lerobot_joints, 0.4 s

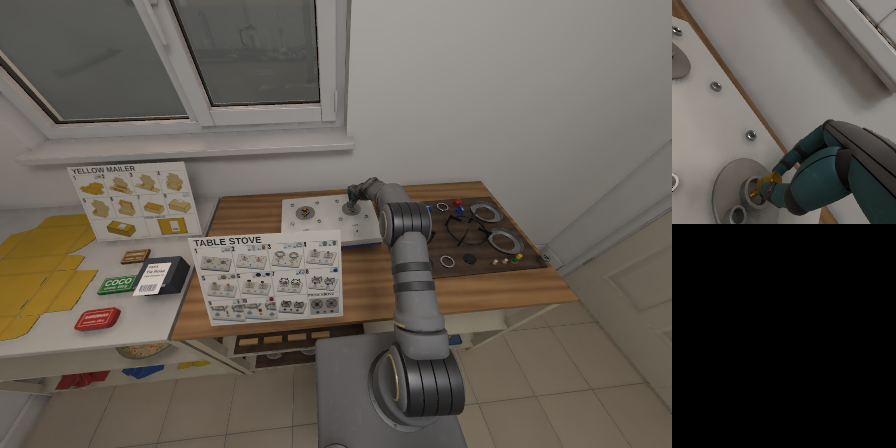R joints 3 58 0 66 47 17 -59, 702 16 105, 15 4 -99, 96 25 16, 4, tips 15 28 104, 14 50 105, 6 38 53. Torso joints 584. Base. Head -6 49. Camera 18 151 753, 66 -7 -75, -10 -100 0
{"j1.pos": 3.5, "j2.pos": 57.6, "j3.pos": 0.2, "j4.pos": 65.9, "j5.pos": 47.3, "j6.pos": 17.4, "j7.pos": -58.6, "grip.pos": 4, "thumb_x.pos": 15.1, "thumb_y.pos": 27.8, "thumb_z.pos": 104.3, "index_x.pos": 13.8, "index_y.pos": 50.5, "index_z.pos": 105.2, "middle_x.pos": 5.8, "middle_y.pos": 37.5, "middle_z.pos": 52.8, "t1.pos": 583.7, "forward.pos": 0.0, "left.pos": 0.0, "turn_left.pos": 0.0, "pan.pos": -5.7, "tilt.pos": 48.8}

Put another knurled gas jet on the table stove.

{"j1.pos": 3.7, "j2.pos": 57.9, "j3.pos": 0.5, "j4.pos": 65.7, "j5.pos": 47.3, "j6.pos": 17.2, "j7.pos": -58.9, "grip.pos": 0, "thumb_x.pos": 16.3, "thumb_y.pos": 37.9, "thumb_z.pos": 101.2, "index_x.pos": 15.0, "index_y.pos": 41.8, "index_z.pos": 102.5, "middle_x.pos": 5.8, "middle_y.pos": 37.5, "middle_z.pos": 52.7, "t1.pos": 583.7, "forward.pos": 0.0, "left.pos": 0.3, "turn_left.pos": 0.0, "pan.pos": -5.7, "tilt.pos": 48.7}
